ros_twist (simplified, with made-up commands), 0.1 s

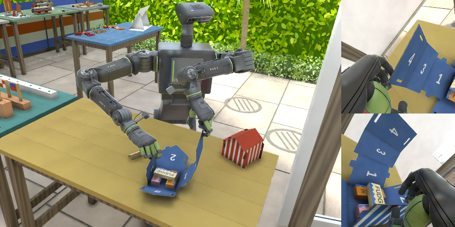R 579 -187 883, 35 29 -89, 69 55 46, 14, tips 17 26 107, 17 67 108, 6 43 74, -10 40 66, -21 39 60. L 566 -20 1003, -6 -4 -100, -79 -60 8, 33, tips 15 -14 110, 15 -80 110, 6 -44 74, -9 -40 66, -21 -39 60. Base. Camera 1516 -239 1578, -88 10 -46, 9 99 5

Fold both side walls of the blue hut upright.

right_twist: {linear: {x: 0.002, y: -0.003, z: -0.025}, angular: {x: -0.23, y: 0.43, z: -0.36}}
right_gripper: {position: 0.013}
right_thumb: {thumb_x: 0.003, thumb_y: 0.006, thumb_z: -0.013}
right_index: {index_x: 0.000, index_y: 0.000, index_z: 0.000}
right_middle: {middle_x: 0.000, middle_y: 0.000, middle_z: 0.000}
right_ring: {ring_x: 0.000, ring_y: 0.000, ring_z: 0.000}
right_little: {little_x: 0.000, little_y: 0.000, little_z: 0.000}
left_twist: {linear: {x: 0.041, y: 0.103, z: -0.041}, angular: {x: -0.09, y: -0.07, z: 0.04}}
left_gripper: {position: 0.033}
left_thumb: {thumb_x: 0.000, thumb_y: 0.000, thumb_z: 0.000}
left_index: {index_x: 0.000, index_y: 0.000, index_z: 0.000}
left_middle: {middle_x: 0.000, middle_y: 0.000, middle_z: 0.000}
left_ring: {ring_x: 0.000, ring_y: 0.000, ring_z: 0.000}
left_little: {little_x: 0.000, little_y: 0.000, little_z: 0.000}
cmd_vel: {linear: {x: 0.000, y: 0.000}, angular: {z: 0.00}}
